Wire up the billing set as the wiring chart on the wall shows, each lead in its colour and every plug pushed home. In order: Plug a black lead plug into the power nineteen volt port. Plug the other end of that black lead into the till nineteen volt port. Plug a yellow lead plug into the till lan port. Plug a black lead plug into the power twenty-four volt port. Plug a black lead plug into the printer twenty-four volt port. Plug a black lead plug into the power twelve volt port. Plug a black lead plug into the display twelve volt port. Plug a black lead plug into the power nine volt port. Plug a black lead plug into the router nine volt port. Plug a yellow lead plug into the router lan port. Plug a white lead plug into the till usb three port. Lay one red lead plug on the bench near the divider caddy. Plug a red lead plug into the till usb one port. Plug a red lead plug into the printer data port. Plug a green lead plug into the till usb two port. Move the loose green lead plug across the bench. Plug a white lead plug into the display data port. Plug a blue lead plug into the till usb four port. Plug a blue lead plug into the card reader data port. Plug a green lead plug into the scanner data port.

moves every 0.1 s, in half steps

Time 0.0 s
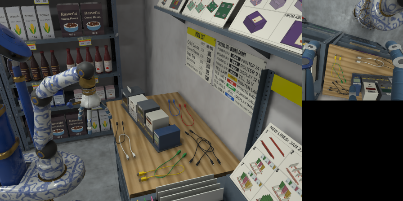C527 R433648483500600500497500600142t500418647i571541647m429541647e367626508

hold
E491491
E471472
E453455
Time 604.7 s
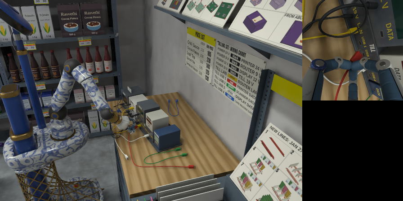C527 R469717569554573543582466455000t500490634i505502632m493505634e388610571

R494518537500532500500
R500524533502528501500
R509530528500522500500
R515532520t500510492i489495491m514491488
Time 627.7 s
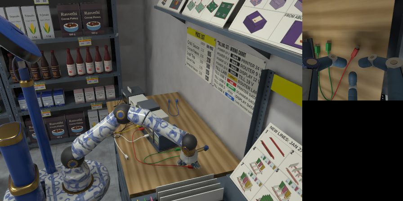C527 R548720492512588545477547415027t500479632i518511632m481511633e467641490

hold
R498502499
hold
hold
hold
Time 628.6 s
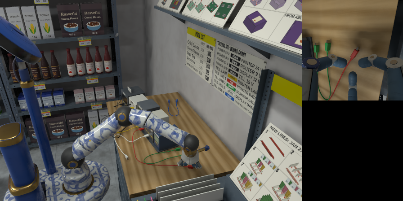C527 R549721492510588546482547413027t500479632i518511632m481511633e469644489

R504502502
hold
hold
hold
Rt500511505i492495502m508495502
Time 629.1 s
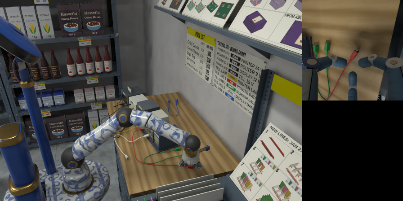C527 R550721492509588546483547413027t500479632i518511632m481511633e469645488

hold
Rt500513503i492495502m508495502
Rt500508501i492495501m508495501
Ri492495501m508495501
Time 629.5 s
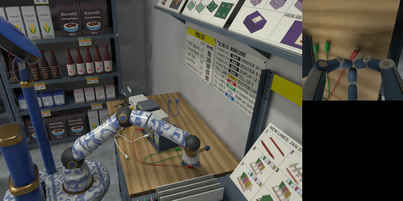C527 R550721492509588546483547413004t500493637i509505635m490506636e469645488

Rt500501502i492495501m508495501
Ri492495500m508495500
Rt500501501i493496501m507496501
Ri495498501m505498501
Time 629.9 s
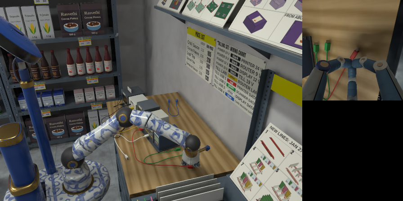C527 R550721492509588546483547413000t500491640i506502639m494502640e469645488

Rt500502500i497499502m503499502
Rt500501500i498501503m502501503
Rt500500502i499501503m501501503
R500502500t500498503i500501503m500501503
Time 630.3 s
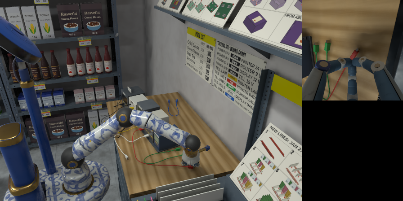C527 R550721492509588546483547413001t500490643i507503645m493503645e469645488

R500516500t500497503
R500528500t500497502
R499528502
R499522502t500499501
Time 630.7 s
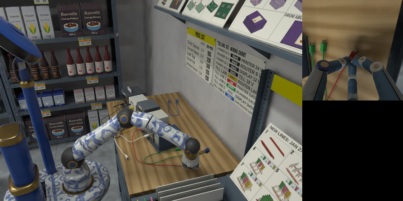C527 R550726492509588546483547413004t500487646i507504647m492504647e470647489

R500514504
R503508508
R501506507
R500506504
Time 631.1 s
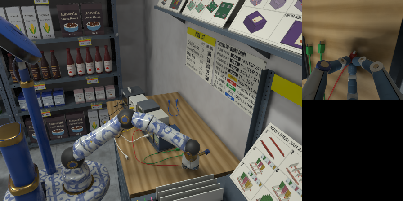C527 R550728494509588546483547413004t500487647i507504647m492504647e471648489

hold
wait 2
R502502501
R501504503t500500499
Rm501500499
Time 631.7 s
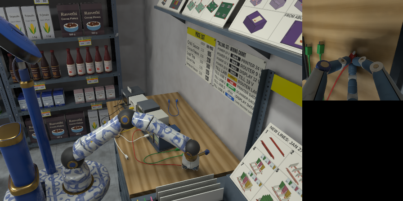C527 R550729494509588546483547413004t500487646i507504647m493504647e471648489

hold
Rm502500499
Rt500501500i499500499
Rt500501501m501499499
R501504503m500499500
R501506503t500501502
hold
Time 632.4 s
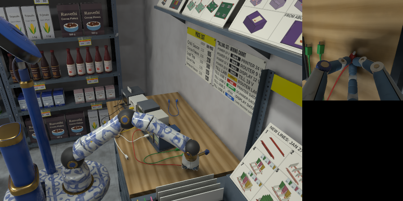C527 R550729494509588546483547413004t500487646i507504646m493505647e471648489

Rt500500501
Rt500499500m501498500
Rt500498499m502497499
R500506504497500501500t500497498m502496499
R501504507483500503500
R501498512468500507500
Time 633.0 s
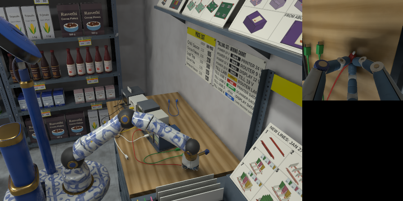C527 R550729494508591542483542411005t500485645i507504646m493503647e471648491

R502496514463500507500t500502502m500501499
R502498514463500507500t500505503m500502499
R502500514461502508500t500507503m500503499
R502504514461502508500i500499500m500501500
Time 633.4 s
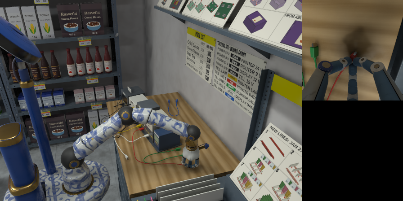C527 R550728496504598520481520404003t500489647i507505646m493505646e470651501

R502508514461500508500t500500501i500497500m501499500
R503510512461500508500t500494500i500493500m501496500
R502512514460500510500
R502512514463500509500
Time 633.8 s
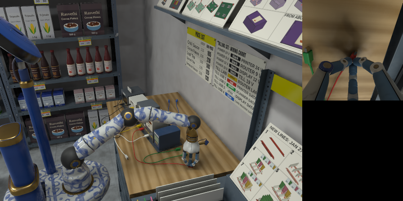C527 R551727498499600491480491402003t500490647i507505647m493505647e472659509

R501512512473500505500t500495499i500498498
R500510509485500504500t500495499i500498497m501498499
R501508507i500497497m502498499
R501504507t500501499i499498498m501498499
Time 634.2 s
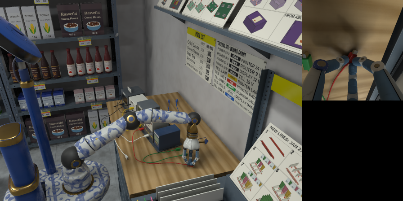C527 R551728501495597475481474405006t500482646i508503645m494503646e473665512

R501504507t500507499i498500500
R502506505502500501500t500509499i499501501m500501500
R501506503514500498500t500505500i499501501
R500508500526500497500t500503501i499501501m498501501
